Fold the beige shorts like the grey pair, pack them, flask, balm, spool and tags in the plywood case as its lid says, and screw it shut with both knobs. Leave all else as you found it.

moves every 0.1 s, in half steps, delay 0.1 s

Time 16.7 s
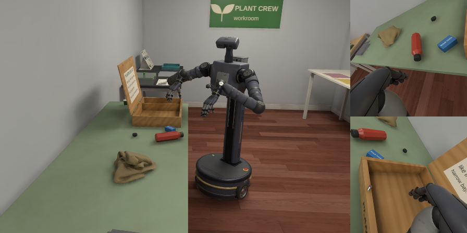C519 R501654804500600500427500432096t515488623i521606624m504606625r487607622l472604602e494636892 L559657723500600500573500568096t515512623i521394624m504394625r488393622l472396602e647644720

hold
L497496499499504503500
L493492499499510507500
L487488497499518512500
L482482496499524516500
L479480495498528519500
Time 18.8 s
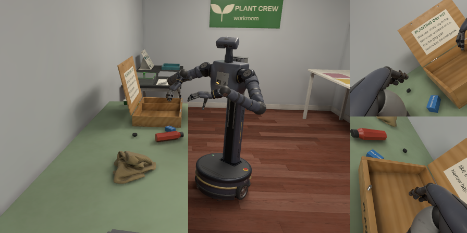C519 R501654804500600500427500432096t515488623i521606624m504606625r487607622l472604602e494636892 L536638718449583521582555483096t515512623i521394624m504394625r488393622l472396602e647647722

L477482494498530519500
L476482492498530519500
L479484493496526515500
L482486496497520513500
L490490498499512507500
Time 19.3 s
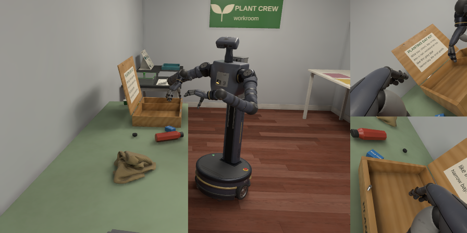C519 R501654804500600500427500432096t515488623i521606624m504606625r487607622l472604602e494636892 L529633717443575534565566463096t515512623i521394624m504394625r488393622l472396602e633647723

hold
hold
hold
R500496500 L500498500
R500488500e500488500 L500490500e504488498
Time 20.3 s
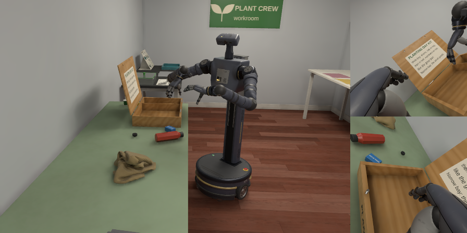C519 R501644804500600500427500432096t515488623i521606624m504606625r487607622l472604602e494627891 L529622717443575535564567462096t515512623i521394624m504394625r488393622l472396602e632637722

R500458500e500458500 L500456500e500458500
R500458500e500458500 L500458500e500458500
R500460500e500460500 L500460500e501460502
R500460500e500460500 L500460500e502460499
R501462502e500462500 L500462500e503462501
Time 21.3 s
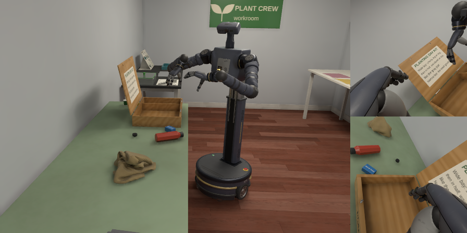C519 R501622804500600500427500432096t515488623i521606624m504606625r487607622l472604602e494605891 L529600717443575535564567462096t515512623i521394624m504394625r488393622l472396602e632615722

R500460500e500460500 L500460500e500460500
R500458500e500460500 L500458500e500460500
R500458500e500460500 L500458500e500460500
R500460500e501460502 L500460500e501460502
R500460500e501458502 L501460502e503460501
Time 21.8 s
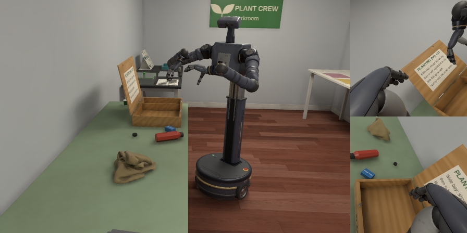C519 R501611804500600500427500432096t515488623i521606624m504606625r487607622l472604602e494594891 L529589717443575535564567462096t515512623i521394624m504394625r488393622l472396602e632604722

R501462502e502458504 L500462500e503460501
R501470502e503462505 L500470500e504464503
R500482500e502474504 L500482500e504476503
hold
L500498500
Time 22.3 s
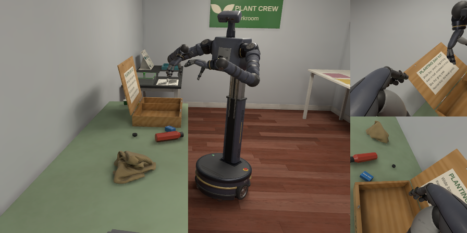C519 R501604804500600500427500432096t515488623i521606624m504606625r487607622l472604602e494586892 L529582717443575535564567462096t515512623i521394624m504394625r488393622l472396602e632596723

hold
R500496500
hold
L503498501
R500500500500498500500 L508504503498494496500
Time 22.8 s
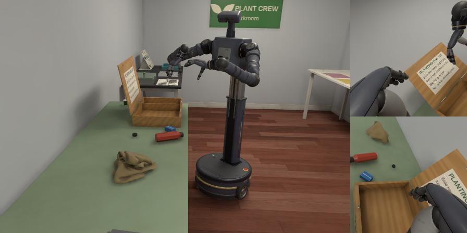C519 R501604804500600500427500432096t515488623i521606624m504606625r487607622l472604602e494586892 L529582717443575535564567462096t515512623i521394624m504394625r488393622l472396602e632596723

R500500500500496500500 L517510507500488491500
R500502500500492500500 L529516512499482485500
R500502500500490500500 L537520515499476480500
R501502502500490500500 L539522516498474479500
R501500502500490500500 L539522516498474479500
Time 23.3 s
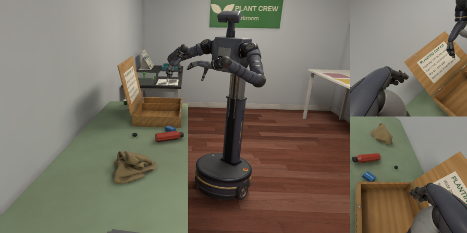C519 R501605804500600500432500427096t515488623i521606624m504606625r487607622l472604602e494586894 L537587720449583524579556474096t515512623i521394624m504394625r488393622l472396602e646596722

R500502500500490500500 L539522516500474478500
R499502498500490500500 L538524517500474478500
R500502500500490500500 L538522517498474479500
R500502500498490501500 L538524517499474476500
R498502501498490501500 L539524516499474476500
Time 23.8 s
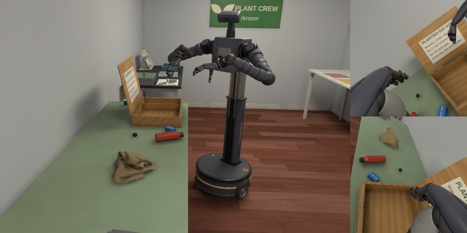C519 R500605804500600500439500421096t515488623i521606624m504606625r487607622l472604602e495585896 L548594723463592512592538495096t515512623i521394624m504394625r487393622l472396602e660592720

R498502501500490500500 L537524515499474476500
R500502500500490500500 L537524515500474478500
R500502500500490500500 L537524515498474479500
R500502500500490500500 L539526514497474477500
R500502500500490500500 L537524515499474476500
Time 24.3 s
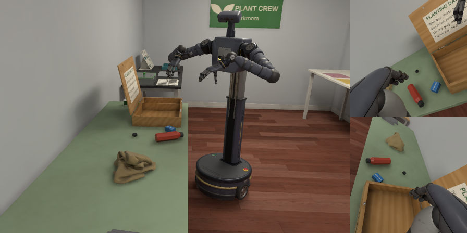C519 R500606804500600500447500415096t515488623i521606624m504606625r487607622l472604602e495584899 L559601727481598503597518518096t515512623i521394624m504394625r488393622l472396602e665588720

R498502501500488500500 L537524515500472478500
R498502501500490500500 L534522514498474479500
R500502500500492500500 L529520512499480480500
R502502499500494500500 L520514508500486487500
R500502500 L511508504499492494500
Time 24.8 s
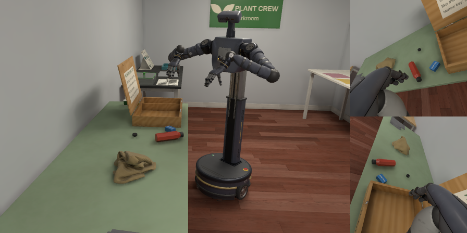C519 R500607804500600500454500411096t515488623i521606624m504606625r487607622l472604602e495584900 L568607730498600500593501538096t515512623i521394624m504394625r488393622l472396602e664588720

hold
hold
hold
B500500503
B500500510
B500500522
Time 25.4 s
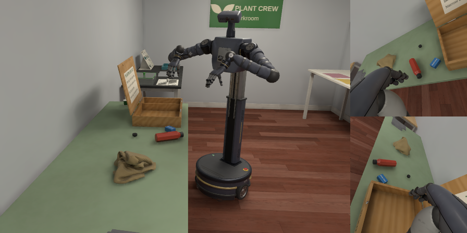C519 R500607802500600500455500411096t515488623i521606624m504606625r487607622l472604602e495584899 L569607730499600499592501540096t515512623i521394624m504394625r488393622l472396602e665588720

L504500498 B500500534
R503498496 B500500545
R504498496 B500500555
B500500563
R502500499 L503500501 B500500569
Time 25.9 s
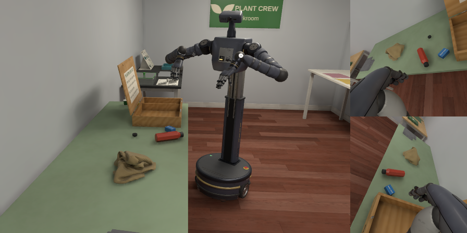C519 R510607782500600500472500404096t515488623i521606624m504606625r487607622l472604602e488584876 L591607722499600499583501555096t515512623i521394624m504394625r488393622l472396602e687588730

B500500574
B500500577
B500500579
L502500499 B500500579
B500500577
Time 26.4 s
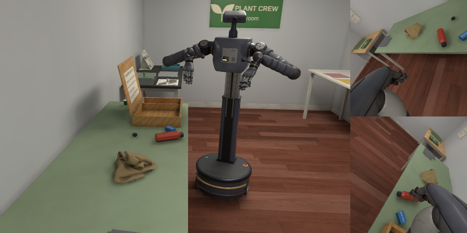C519 R533607753500600500500500400096t515488623i521606624m504606625r487607622l472604602e485584837 L628607719499600499564501577096t515512623i521394624m504394625r488393622l472396602e718588754

B500500573
B500500568
L498498501 B500500561
B500500552
B500500542
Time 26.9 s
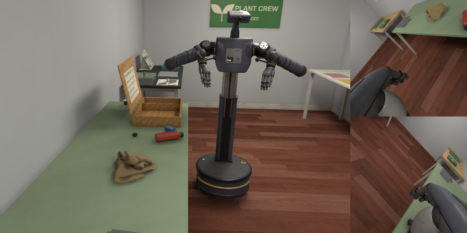C519 R559607735500600500524500403096t515488623i521606624m504606625r487607622l472604602e491584804 L658607724499600499544501590096t515512623i521394624m504394625r488393622l472396602e737588780

B500500532
R496500502 L496500500 B500500520
B500500509
R496500502 B503500501
B510500499
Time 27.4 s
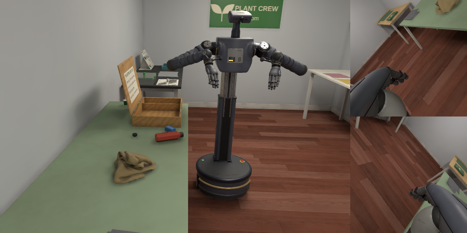C519 R566607731500600500531500405096t515488623i521606624m504606625r487607622l472604602e494584796 L666607727500600499538501593096t515512623i521394624m504394625r488393622l472396602e741588787

L499500498502500499500 B519500499
B527500500
B534500500
B541500499
B548500499
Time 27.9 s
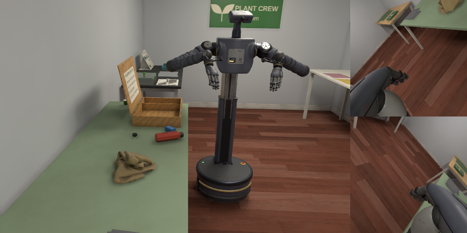C519 R565607716500600500530500405096t515488623i521606624m504606625r487607622l472604602e493584781 L665607712500600500538500593096t515512623i521394624m504394625r488393622l472396602e740588772

B554500500
B559500500
B563500500
L500502496 B566500499
B569500499
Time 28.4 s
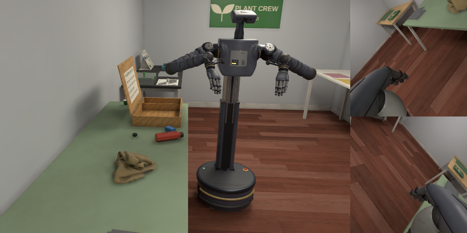C519 R564607684500600500530500405096t515488623i521606624m504606625r487607622l472604602e492584749 L664607679500600500538500593096t515512623i521394624m504394625r488393622l472396602e739588739

B571500499
B572500500
B572500500
B571500500
R500500500 B569500499
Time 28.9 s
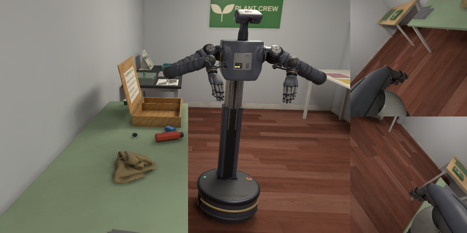C519 R562607645500600500530500405096t515488623i521606624m504606625r487607622l472604602e490584711 L662607641500600500538500592096t515512623i521394624m504394625r488393622l472396602e737588701

B566500499
B562500499
B558500500
B552500500
B546500500
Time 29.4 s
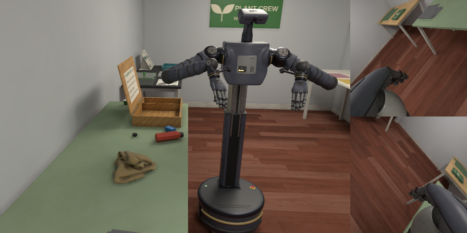C519 R560607612500600500530500405096t515488623i521606624m504606625r487607622l472604602e489584678 L660607608500600500538500592096t515512623i521394624m504394625r488393622l472396602e736588668

B540500500
B533500500
B525500500
B517500500
B509500500
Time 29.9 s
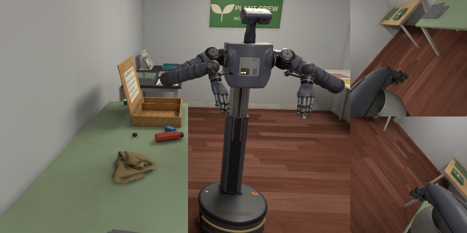C519 R559607596500600500530500405096t515488623i521606624m504606625r487607622l472604602e488584662 L659607591500600500538500592096t515512623i521394624m504394625r488393622l472396602e735588651

hold
hold
hold
hold
hold
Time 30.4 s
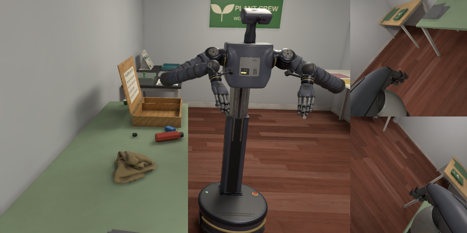C519 R559607596500600500530500405096t515488623i521606624m504606625r487607622l472604602e488584661 L659607592500600500538500592096t515512623i521394624m504394625r488393622l472396602e735588651

hold
B504500500
B511500500
B519500500
B526500500
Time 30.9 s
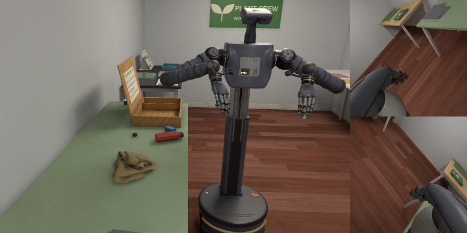C519 R559606593500600499530500405096t515488623i521606624m504606625r487607622l472604602e488584657 L659607588500600499538501592096t515512623i521394624m504394625r488393622l472396602e735588647

B534500501
B541500501
B547500501
B553500501
B558500501
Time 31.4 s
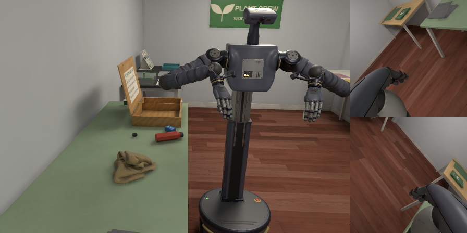C519 R559607569500600500530500405096t515488623i521606624m504606625r487607622l472604602e487584634 L659607565500600499538500593096t515512623i521394624m504394625r488393622l472396602e734588624

B563500501
B566500501
B569500501
B571500502
B572500502
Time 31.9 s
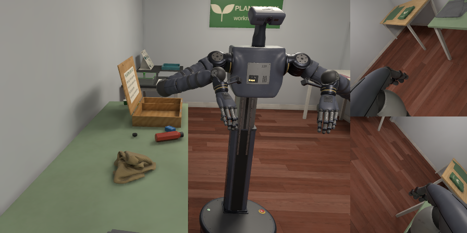C519 R558607533500600500531500405096t515488623i521606624m504606625r487607622l472604602e486584598 L658607529500600500538500593096t515512623i521394624m504394625r488393622l472396602e733588589

B572500502
B572500501
B571500501
B568500501
B564500501
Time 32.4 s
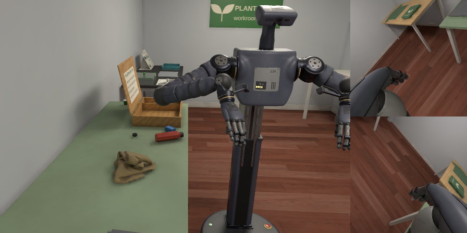C519 R557607494500600500531500405096t515488623i521606624m504606625r487607622l472604602e485584559 L657607490500600500537500593096t515512623i521394624m504394625r488393622l472396602e732588551

B561500501
B556500501
B551500501
B545500501
B538500501
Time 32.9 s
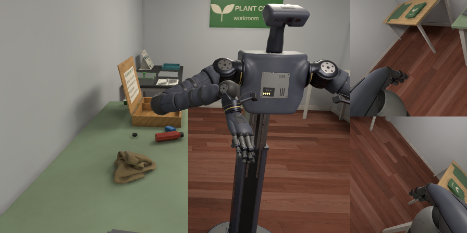C519 R556607464500600500531500405096t515488623i521606624m504606625r487607622l472604602e484584529 L656607461500600500537500593096t515512623i521394624m504394625r488393622l472396602e731588522

B531500501
B523500501
B516500500
B508500500
B502500498
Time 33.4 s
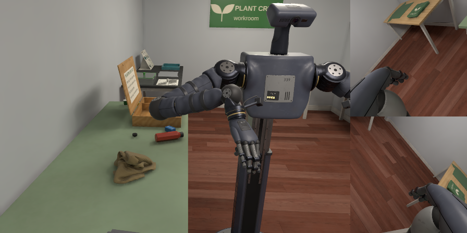C519 R556607453500600500532500405096t515488623i521606624m504606625r487607622l472604602e484584517 L656607450500600500537500593096t515512623i521394624m504394625r488393622l472396602e731588511

B500500493
B500500486
B500500478
B500500471
R497500499 L496500497 B500500465
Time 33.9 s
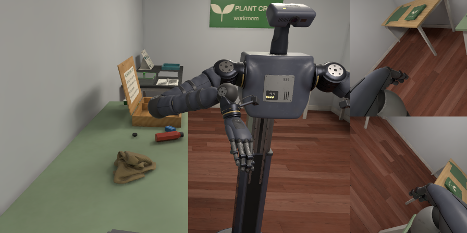C519 R550607457500600500526500403096t515488623i521606624m504606625r487607622l472604602e481584525 L649607448500600500542500591096t515512623i521394624m504394625r488393622l472396602e727588504

B500500459
B500500454
R499500503 B500500448
B500500442
L498500501 B500500437
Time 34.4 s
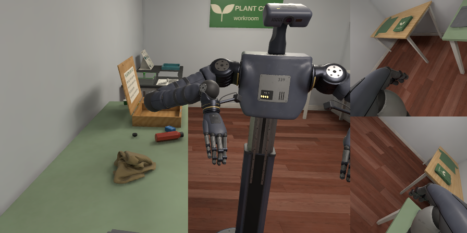C519 R530607469500600500508500400096t515488623i521606624m504606625r487607622l472604602e475584549 L627607443500600500558500582096t515512623i521394624m504394625r488393622l472396602e713588484

R498500501 B500500433
B500500429
B500500425
B500500422
B500500419
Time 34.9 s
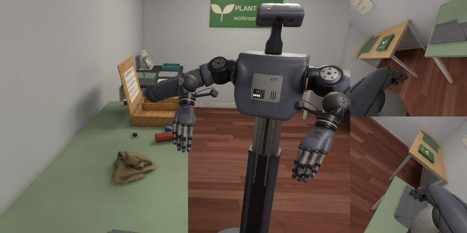C519 R506607494500600500481500402096t515488623i521606624m504606625r487607622l472604602e475584586 L592607443500600500577500563096t515512623i521394624m504394625r488393622l472396602e686588459

R498500501 L498500501 B500500417
B500500416
B500500415
B500500414
B500500414
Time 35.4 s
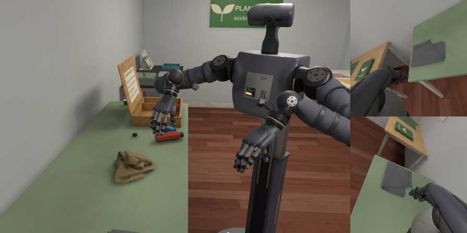C519 R488607530500600500452500413096t515488623i521606624m504606625r487607622l472604602e487584627 L553607455500600500593500536096t515512623i521394624m504394625r488393622l472396602e648588441

B500500415
B500500416
B500500418
B500500421
B500500424
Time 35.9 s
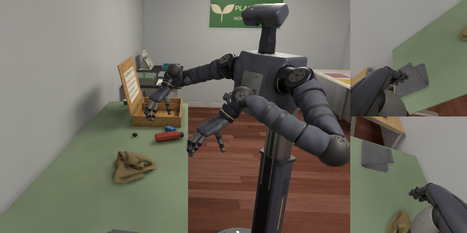C519 R482607569500600500427500432096t515488623i521606624m504606625r487607622l472604602e510584662 L521607477500600500600500506096t515512623i521394624m504394625r488393622l472396602e607588435

B500500427
B500500431
B500500436
L501500497 B500500441
B500500446
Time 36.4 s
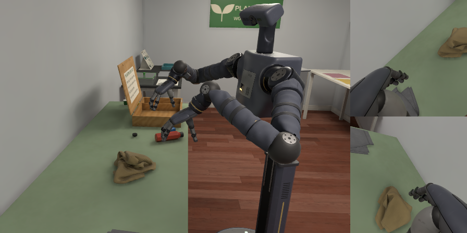C519 R486607601500600500412500452096t515488623i521606624m504606625r487607622l472604602e537584684 L501607502500600500598500481096t515512623i521394624m504394625r488393622l472396602e574588440

R501500497 B500500452
B500500458
B500500464
B500500470
L502500499 B500500477
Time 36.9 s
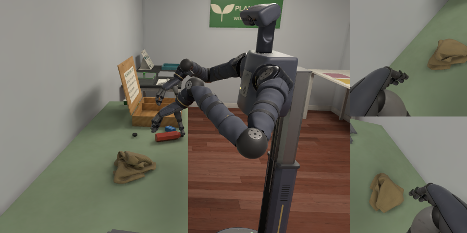C519 R492607620500600500406500466096t515488623i521606624m504606625r487607622l472604602e555584694 L492607519500600500594500466096t515512623i521394624m504394625r488393622l472396602e554588447

R501498497 B500500484
L503500496 B500500491
hold
R499500498
hold
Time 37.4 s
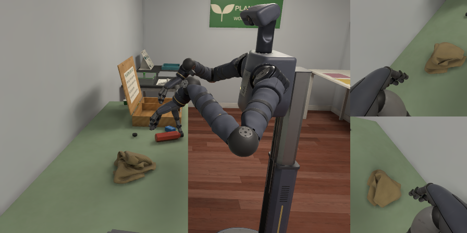C519 R494607623500600500405500469096t515488623i521606624m504606625r487607622l472604602e558584695 L491607523500600500593500463096t515512623i521394624m504394625r488393622l472396602e551588448

hold
hold
R490518498t500502501i500499500m500499500r500499500l500499501
R479538493500502500500t500508502i500496501m500498500r500495500l500497502
R465562488500504500500t500503501i500498501m500499500
R453576488500504500500t500514503i500492502m500493500r500494500l500496502
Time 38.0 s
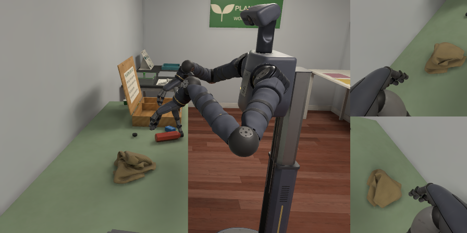C519 R491612622500600500405500470096t515492624i521603625m504605625r488604622l472603603e557588693 L491607523500600500593500463096t515512623i521394624m504394625r488393622l472396602e551588448

R451586487500504500500t500502500i500495500m500497500r500498500l500498501
R451586487500504500500t500503500i500495500m500495500r500495500l500497501
R451586487501504502500i500498499m500495500r500495500l500499500
R451584487499506503500t500501499i500496500l500497502
R452584484t500502499i500495500m500495500r500495500l500495503
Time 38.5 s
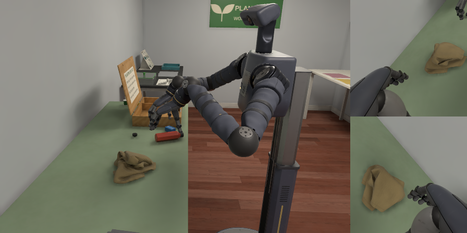C519 R477635618501600500404501473085t515497625i521596625m504598625r488596622l472598605e553599684 L491607523500600500593500463096t515512623i521394624m504394625r488393622l472396602e551588448

R450586485500504500500t500503500i500495500m500495500r500495500l501492504
R451586487501504502500t500504500i500495500m500495500r500495500
R452582489501506502500t500505500i500495500m500495500r500495500
R462568490i500496500m500495500r500496500l500498501e484520463
R471548492t500504500m500495500e486510473
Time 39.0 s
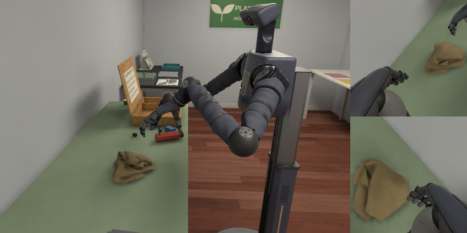C519 R464658615501600500403501477071t515503624i521588625m504591625r488589622l473590609e549607672 L491607523500600500593500463096t515512623i521394624m504394625r488393622l472396602e551588448

R485522496499502503500t500504500i500497500m500499500e494506487
Rt500512500i500493500m500497500
R500500500t500502500i500499500m500499500
Rt500499500i500502500
R500502500
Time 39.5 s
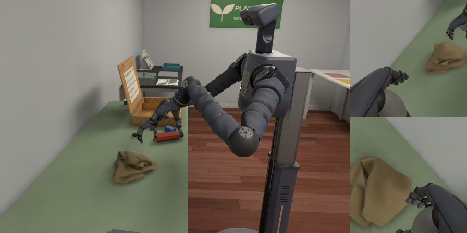C519 R462662614500600500402500478059t515511625i521583625m504586625r488587622l473589609e548608671 L491607523500600500593500463096t515512623i521394624m504394625r488393622l472396602e551588448

R498514496
R495530494
R492550493
R487564493
R487572491
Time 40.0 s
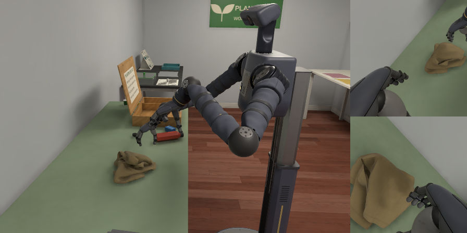C519 R460670613500600500402500478064t515507625i521586625m504586625r488587622l473589609e547611666 L491607523500600500593500463096t515512623i521394624m504394625r488393622l472396602e551588448

R489572492
R495572494
R499570498
R502558499
R501542502
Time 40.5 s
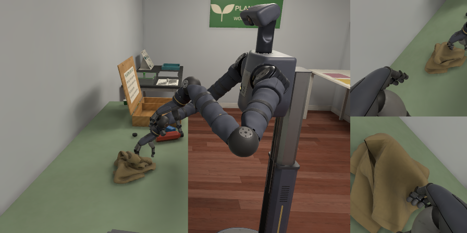C519 R458689611500600500402500478064t515507625i521586625m504586625r488587622l473589609e547616657 L491607523500600500593500463096t515512623i521394624m504394625r488393622l472396602e551588448

R504528503
R506526504i501502501
Ri501502501m500502501
hold
Ri501503501m500503501
